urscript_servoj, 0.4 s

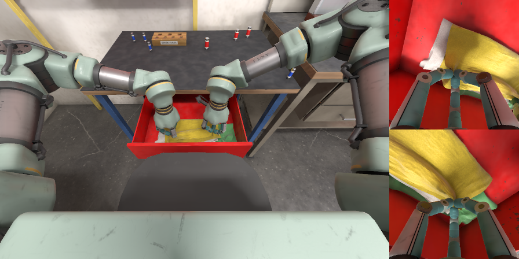R joints 111 19 -126 114 -100 67 -36, 432 -85 706, 0 0 -100, 26 -97 0, 3, tips 0 -10 145, 7 3 143, -9 5 144. L joints 97 29 -108 119 -118 88 33, 418 95 701, 0 1 -100, 86 -50 0, 0, tips 0 8 144, 8 -6 144, -6 -1 142. Torso joints 160. Base. Head 0 55. Camera 106 -8 1185, 56 0 -83, 0 -100 -1
servoj([1.9401, 0.3268, -2.1961, 1.9942, -1.7522, 1.1635, -0.6327]) # right
rq_move(250) # right
set_thumb([0.000, -0.010, 0.145]) # right
set_index([0.007, 0.003, 0.143]) # right
set_middle([-0.009, 0.005, 0.144]) # right
servoj([1.6979, 0.4998, -1.8901, 2.0706, -2.0582, 1.5350, 0.5843]) # left
rq_move(254) # left
set_thumb([0.000, 0.008, 0.144]) # left
set_index([0.008, -0.006, 0.144]) # left
set_middle([-0.006, -0.001, 0.142]) # left
set_torso([0.160])
set_base([0.000, 0.000, 0.0000])
set_head([-0.0016, 0.9609])

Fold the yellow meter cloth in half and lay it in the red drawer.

rq_move(229) # right
set_thumb([0.000, -0.019, 0.146]) # right
set_index([0.017, 0.009, 0.145]) # right
set_middle([-0.016, 0.009, 0.145]) # right
rq_move(228) # left
set_thumb([0.000, 0.020, 0.146]) # left
set_index([0.017, -0.009, 0.146]) # left
set_middle([-0.017, -0.010, 0.146]) # left
set_base([0.000, 0.000, 0.0005])
